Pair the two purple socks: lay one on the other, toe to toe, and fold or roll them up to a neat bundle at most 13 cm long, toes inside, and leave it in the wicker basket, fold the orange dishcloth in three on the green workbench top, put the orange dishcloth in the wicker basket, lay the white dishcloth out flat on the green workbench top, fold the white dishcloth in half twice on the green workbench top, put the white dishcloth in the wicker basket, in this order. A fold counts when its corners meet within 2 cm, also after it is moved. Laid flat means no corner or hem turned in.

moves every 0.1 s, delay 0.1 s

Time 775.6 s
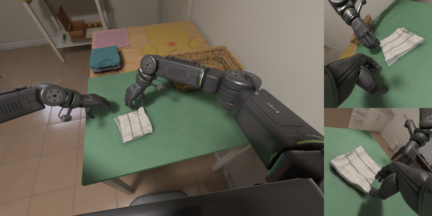C555 R475626340504600503411505454030t513518605i518561605m503560606r490561602l477563592e552571312 L435626330499600500417499443050t513492604i518429606m503429606r489429602l477427592e380553260 E492555

R528498496
R527500497501501499500
R520507497500501499500
R511514496
R502517496
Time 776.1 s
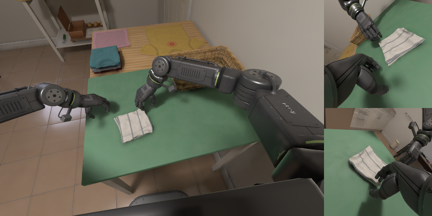C555 R485627339506600504411507455030t513518605i518561605m503560606r490561602l477563592e563570311 L435626330499600500418499443050t513492604i518429606m503429606r489429602l477427592e380553260 E492555

R497515496
R496509497
hold
R500501498
hold
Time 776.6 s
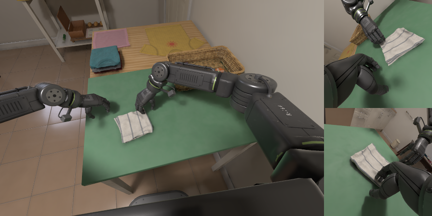C555 R484632338506600503411507455030t513518605i518561605m503560606r490561602l477563592e562572310 L435626330499600500418499443050t513492604i518429606m503429606r489429602l477427592e380553260 E492555

hold
R500501499 L506500498499502501500
R499502498 L511500496499506501500
R498503498 L516500495499509502500
R498504497 L518500494499510502500
R498504497 L519500494498510503500
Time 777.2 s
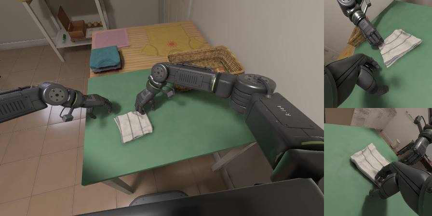C555 R484633338506600503411507455030t513518605i518561605m503560606r490561602l477563592e562573310 L437627329498600499415498448050t513492604i518429606m503429606r489429602l477427592e381553261 E492555

R499504498 L518500494498510503500
R500503499 L516499495498509502500
R500502499 L513499495499507502500
hold
hold
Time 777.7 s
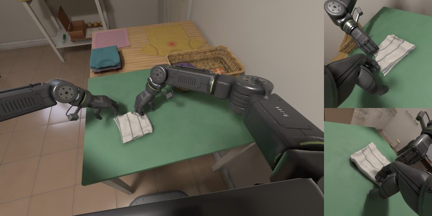C555 R483635338506600503411507455030t513518605i518561605m503560605r490561602l477563592e561574310 L444627327494600497409494460050t513492604i518429606m503429606r489429602l477427592e384553266 E492555

R501500499m501501500
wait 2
Rm500502500
R501500499 L502500499
L506502500
L510505501
R501501499 L513508501500501500500
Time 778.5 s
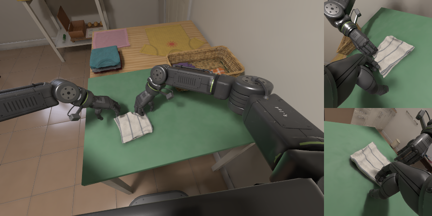C555 R483635338506600503411507455030t513518605i518561605m504561605r490561602l477563592e561574310 L445627327494600497408493461050t513492604i518429606m503429606r489429602l477427592e384553267 E492555

L513510501e509503512
L509512500
L505514500
R500501499m499501501 L502514499
L501511499
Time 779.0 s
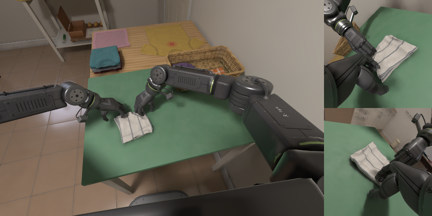C555 R483635338506600503411507455030t513518605i518561605m504561605r490561602l477563592e561574310 L449632327494600497408493462050t513492604i518429606m503429606r489429602l477427592e387555270 E492555

Ri500500501 L501506499
R501501499
hold
Rm500502501
Ri500501500
hold
Ri500502500 L499501499
Rm500503501 L498501498i500500499
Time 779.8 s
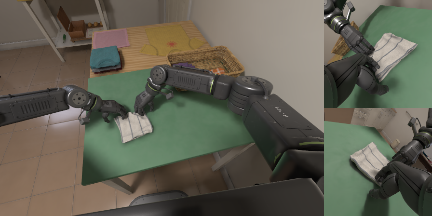C555 R483635338506600503411507455030t513518605i518560606m503560605r490561602l477563592e561574310 L449635328494600498408493462050t513492604i518430606m503430605r489429602l477427592e388556271 E492555

L496501498
Rm501503501 L495501497
L494501497
L493500496i500500501m500501500
hold
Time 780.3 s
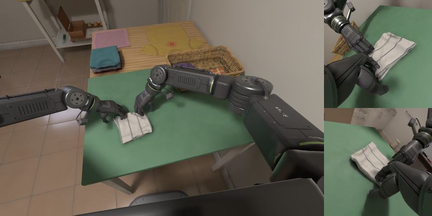C555 R483635338506600503411507456030t513518605i518560606m504561605r490561602l477563592e561574310 L448635327494600498408494462051t513492604i518429605m503428605r489429602l477427592e387556270 E492555

hold
L499501498
Lm500502500
hold
Rm499502502
Lm500503499
R501502499500500500500m499502501 L498501498i500502499
Ri500501500 L497500498
L496500498499500501500m500502500
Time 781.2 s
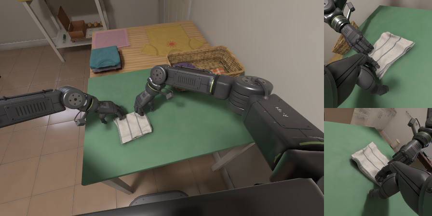C555 R483635338506600503411507455030t513518605i518561606m503561606r490561602l477563592e561574310 L446635327494600498408493462051t513492604i518429605m503430605r489429602l477427592e386556269 E492555

Rm500502501 L496500498m500501501
L497500498
Li500501501
hold
Li500501501
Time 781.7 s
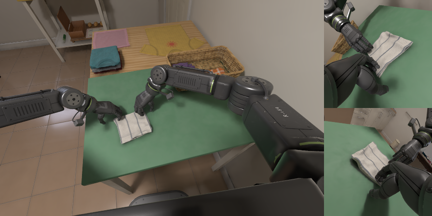C555 R483635338505600503411506456031t513518605i517561605m503561605r490561602l477563592e561574310 L445634326493600497408493462050t513492604i518429605m503429605r489429602l477427592e385556268 E492555

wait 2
R501496499 L500496499
R501490499 L500490499500499500500
R500482498500502500500i501500499 L499483498501497500500
R500477497500503501500i500499500m500500499 L497479496502495498500m500499500
R500477494499505502500m500498499e510489502 L493480492503491496500i500499499
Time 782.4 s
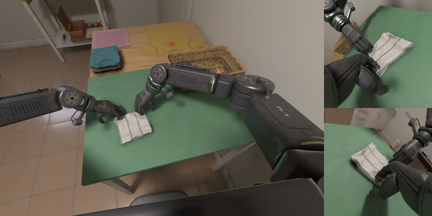C555 R483632337506600503410507456032t513518605i518561605m503562606r490561602l477563592e562573310 L445632325494600497408493461049t513492604i518430606m503431605r489429602l477427592e385555266 E492555

R501480493499507503500 L490484490504487493500
R501481492498509504500 L488486489505484492500i500499500
R501483493498510504500 L488488489505483492500e485493471
R501488494 L492491491503488494500
R501494497499504502500
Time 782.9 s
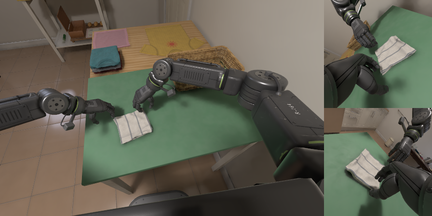C555 R483624335502600501406502465030t513518605i518560605m503561605r490561602l477563592e568569311 L441625322502600502417503445050t513492604i518429605m503430605r489429602l477427592e378552256 E492555

R501498498 L499498498
hold
hold
hold
R505497493500510501500t500496500i500505500m500505500r500505500l500505500 L507498491500491501500t500495500i500504500m500505500r500505500l500505500
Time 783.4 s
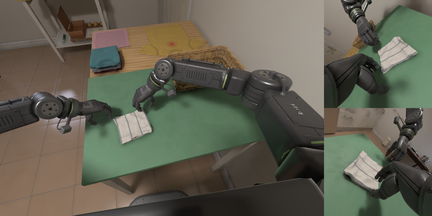C555 R483622334500600500405500469030t513518605i518560605m503561605r490561602l477563592e569569310 L440624321505600504420506441050t513492604i518429606m503430605r489429602l477427592e377551253 E492555

R509495487500521502500t500495500 L514498483500483501500
R512493482501529504500 L520496478500477500500i500504500m500504500
R513492480501531505500 L522495477500475500500t500496500
R510494480500531505500 L522496479500474500500t500492499i500504499m500502499
R507497480499532504500 L522498481500474500500t499500500i500501500m500500499
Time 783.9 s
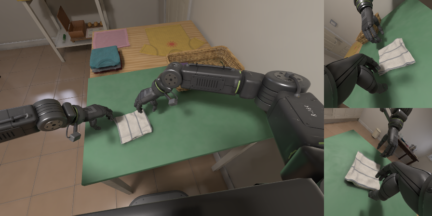C555 R486621330498600502400498496039t513513605i518565605m503565605r490566602l477568592e579568308 L444623315503600504435505425041t513487604i518433606m503434605r489434602l477432592e376552250 E492555

R503501479499532503500 L524500483500474500500t500502500m500499500
R500504479499532501500 L526501485500474500500
R496507479499532500500 L528503487499474500500m500500501
R493510480499532498500e485525496 L529505489499475500500
R490512480499532498500e478528497 L528506491499477500500
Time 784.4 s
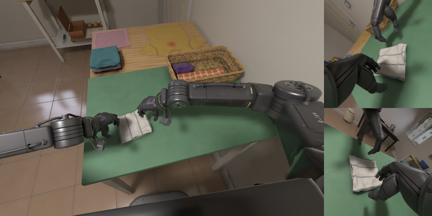C555 R487621322496600502409495541040t513513605i518565605m503566605r490566602l477568592e585573303 L454624308501600504467504406040t513487604i518434606m503434605r489434602l477432592e379561255 E492555

R490513481499531498500e474527497 L524506493499480500500
R492509486499522499500 L516504495499486500500
L509501497
R499501497500504500500 L503500498500498501500
hold
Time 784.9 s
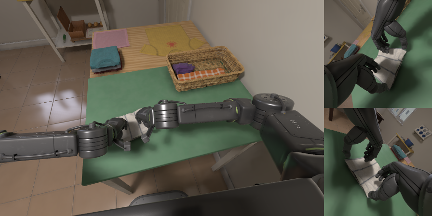C555 R483626315498600502430498572040t513513605i518565605m503566605r490566602l477568592e577583302 L463626306501600502493502400040t513487604i518434606m503435606r489434602l477432592e388570265 E492555

hold
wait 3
L500500500
L499501500
hold
L500500499
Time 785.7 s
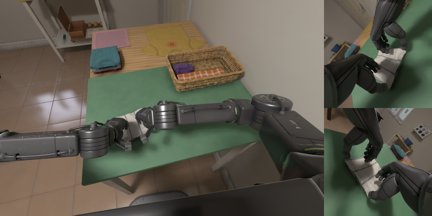C555 R483626315498600502431498572040t513513605i518565605m503566605r490566602l477568592e576583302 L463626306500600503493503400040t513487604i518434606m503435606r489434602l477432592e388570265 E492555

hold
hold
R501509499 L503508500
R501518499 L505517500
R500523499 L506522500499500500500
R500521499 L505522500e506509504
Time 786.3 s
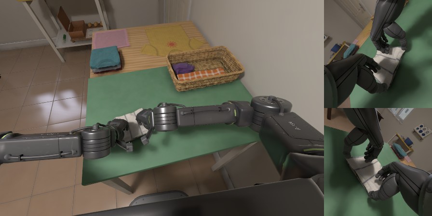C555 R484630315499600502431498572040t513513605i518565605m503566605r490566602l477568592e577584301 L464630306500600502493502400040t513487604i518434606m503435606r489434602l477432592e388572266 E492555

R500518499 L503518500
R500514499 L501514500
L500508499
R501504499
Lm500499500
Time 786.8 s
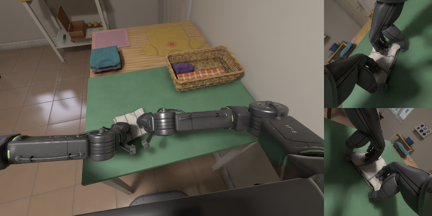C555 R483636315498600502431497572040t513513605i517565605m503565605r490566602l477568592e576588299 L464636307500600502493502400040t513487604i518435606m503435605r489434602l477432592e390575267 E492555

hold
hold
Rt500508499i500495500m500495500r500495500l500496500 Lt500495500i500506499m500504500r500505500l500505500
L500502499i500506500
Ri500495500r500495500l500496500 Lm500504500r500505500l500505500
Rt500504500i500495500m500495500r500495500l500496500 Lt500496500i500505500m500504500r500505500l500505500
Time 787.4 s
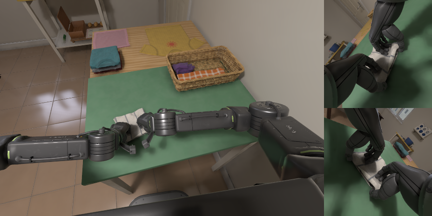C555 R483636315498600502431497572031t513519604i518563605m503563605r490562602l477564592e576588299 L464636307500600502493502400034t513483604i518437605m503437605r489438602l477436592e390575266 E492555

Ri500495500r500495500l500496500 Li500506500m500504501r500505500l500505500
Rt500502500i500494500m500495500r500495500l500496500 L500503498t500497500r500505500l500505500
Rt499503500i500494500m500495500r500495500l500495500 L500503498499500500500t500496500i500506499m500505500r500505500l500505500
Rt499503500i500493500m500495500r500495500l500495500 L500503498i500507499m500505500r500505500l500505500
Rt500503500i500493499m500495500r500495500l500495500 L500502498t499496500m500505500r500505500l500505500
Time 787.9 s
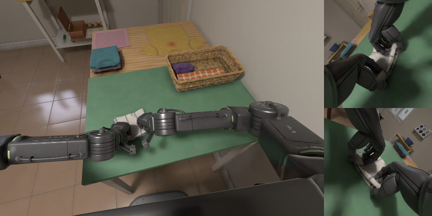C555 R483635315498600502431497572023t513523604i518560606m503558605r490554602l477558592e576588299 L465636307500600503492503400026t513479604i518441606m503440605r489445602l477443592e390575266 E492555

Rt500504500i500497499m500495500r500495500l500494500 Lt499496500i500505500m499500500r500505500l500505500
Rt500504500m500495500r500495500l500494500 Lt499496500i500505500m500499500r500505500l500505500
Rt500504500m500494500r500495500l500494500 L499503498t500495500i500505500r500505500l500505500
Rt500505500i499499500m500499500r500495500l501494500 Lt500495500i500507499r500506500l500505500
Rt500505500r500495500l501494500 Lt500494500i499502499r500506500l500505500
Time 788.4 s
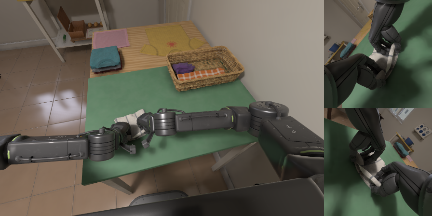C555 R483635315498600502431497572015t513527605i518557605m503553606r490547602l476549592e576588299 L465635307500600503492503400021t513475605i518444606m504441605r489453602l477451592e390575267 E492555

Rt500505500r500495500l500494500 L500502498t500494499r500506500l500505500
Rt500506500r500494500l500494500 Lt500493499r500507499l500505500
Rt500506500r500494499 Lt499493499l500505500
Rt499507500l501497499 L499503499i500502499
Rt499508499 Lt499494500i500502500
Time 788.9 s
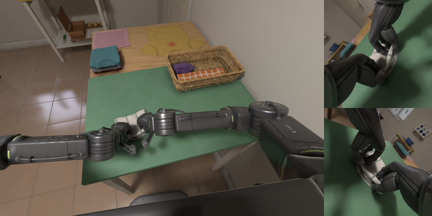C555 R483635315498600502431497572011t513532606i518558606m503554605r489541603l477541592e576588300 L465635307500600502492502400015t513470605i518443606m504441605r489460602l476459592e390575267 E492555

Rt499508499i500498500r500501500l500501500 L499502499t499494500i500501500r501501500
R501502500t500511496i500494499m500497499r501508499l500511500 Lt499494500
Rt501518493i499489497m500493498r501507499l500509500 Lt499492499
R501503500t502521491i499486497m500492498 Lt499492498i500504499m500501500r500489500l499494500
Ri499488497 Lt500486494i499509498m500504499r500487500l500487500
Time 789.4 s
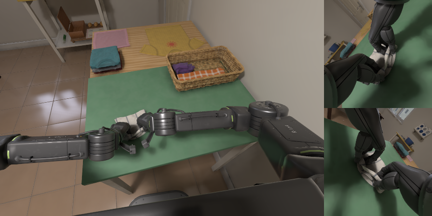C555 R483635315498600502431497572001t513541604i518556605m503553605r490547602l477548592e576588300 L465635307500600502492502400012t514465606i518442606m504440605r490461602l477460592e390575267 E492555

Lt501479491i499514496m500507498r500490500l500489500
Rt502518492i499488497m501493498r500499500 Lt501480491m500507498
Rl500499500
Lt501485493
Ri499488496m500492497 Lm500504499
Rt502519491
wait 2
R502496501t502516493i500489497m501493498 L499496501t501488494i499512497
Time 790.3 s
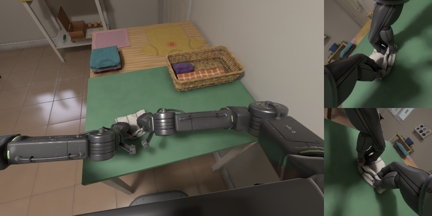C555 R483635315498600502431497572000t513541604i517556605m503553605r490547602l477548591e576588300 L465635307501600502492502400000t514456603i518444605m504443605r489450602l477448592e390575267 E492555

R501489503t502514494i500490497 L499489503t501490495i499511497m500503499
R500480505t501513495i500491498m501494498 L499480504t501491496i500510497
R499474506t501512495 L499474505t501492497i500509498m500502500
R499472505i499492498 L499472505
R499474504t501511496 L499474504t500493497i499508498
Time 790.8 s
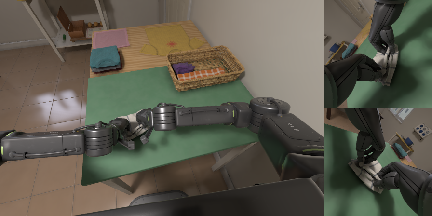C555 R483629316498600502431498572000t513541604i518555606m504552606r490547602l477548591e576585301 L464629308500600502493502400000t514457603i518445606m504444605r489449602l477448592e389572267 E492555

R499482503 L499482503
hold
Lm500501499
hold
R501499499
hold
R502504498 L501506498
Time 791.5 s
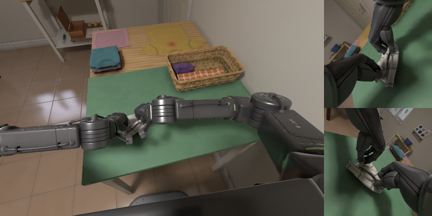C555 R482624318498600502431498572000t513541604i518555606m504552606r490547602l477548591e575582303 L464623309500600502493502400000t513457603i518445606m504443605r489449602l477448592e389569267 E492555

R503513497498500502500 L501515495e501505499
R503521495497500503500t501510496 L501523493t500494498
R503524494497500503500 L501526491
R503522494497500503500 L501525492
R503518495i500493498m500495498 L500520493t501492497m500503500r500501500l500501500
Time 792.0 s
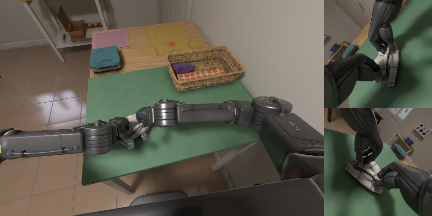C555 R483629316496600499431498572000t513541604i518555606m504552606r490547602l477548591e577585300 L464630308500600502492502400000t513457603i518445606m504443605r489449602l477448592e389572267 E492555

R503513497498500502500e504502497 L500514495i500509498
R502507498 L500508496
Lr500501500
Ll500501500
hold
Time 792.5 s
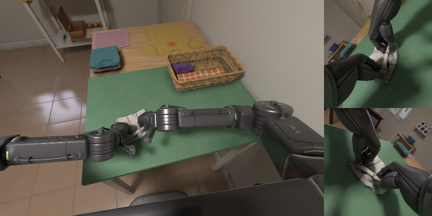C555 R483634315494600497431498572000t513541604i518555606m503552606r490547602l477548591e578587299 L464635306500600502492502400000t514457604i518445606m504444605r489451602l477449592e390575266 E492555

hold
hold
L500500499500500500500
hold
hold
L500500499
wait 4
Lt500492497
L499501500t500502500i499504499m500499500r500495500l500495500
L498502500t499519502i499495499m500494500r500488500l500489501
Lt500526501i500490499m500490500l500484500
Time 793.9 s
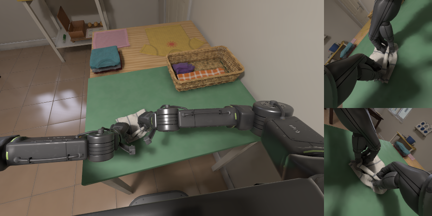C555 R483634315494600497431498572000t513540604i518555606m503552606r490547602l477548591e578587299 L465635306501600502492502400001t513458604i518445606m504444605r489449602l476448592e390575266 E492555

Lt499529499i500489499m500490500r500487500
Lt500522499i500490500m500492501l501492499
Lt499518498i500495500m500494500
Lt500508500i500499501
Lt500499500i500501500
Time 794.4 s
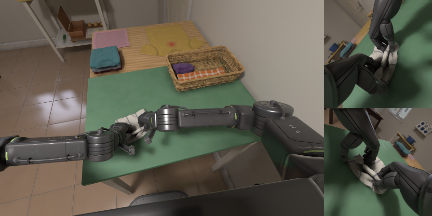C555 R483634315494600497431498572000t513540604i518554606m503552606r490547602l477548591e578587299 L464635306500600502492502400045t513491604i518433605m504434605r489434602l477432592e390575265 E492555

Lt500494501m500500501r500504500l500504500
Lt500489500i500504500m500503501
Lt500499500i500501500m500501500r500500499l500499500
Lt500498500i500502500m500501500r500501500l500501500
L500500499t500494500i500505500m500503500r500504500l500504500
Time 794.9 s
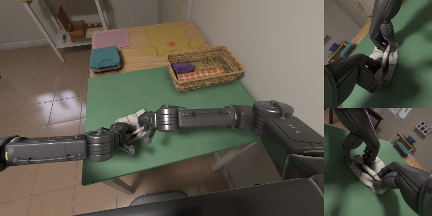C555 R483634315494600497431498572000t513540604i518554606m503552606r490547602l477548591e578587299 L464635306500600502492502400038t513485604i518435605m504434605r489436602l477434592e390575265 E492555

Lt500494500i500504500
L499499500t500496500m500502500
L499498500i500503500m500502500r500504500l500504500
L500493500i500502500
L502488500500500499500r500503500
